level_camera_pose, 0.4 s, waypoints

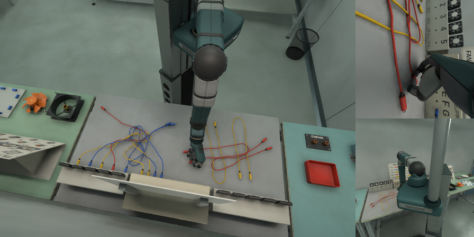R 53 943 214, -48 83 -27, 53 3 -85, 1, tips 18 34 106, 19 57 107, 7 44 64. Base. Camera 943, -1 90 44, 100 1 0
R513736304452583473553503415001t500500500i500500500m500500500 B500500500

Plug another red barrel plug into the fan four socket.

R515731303451583474552504415001t501515492i502487493
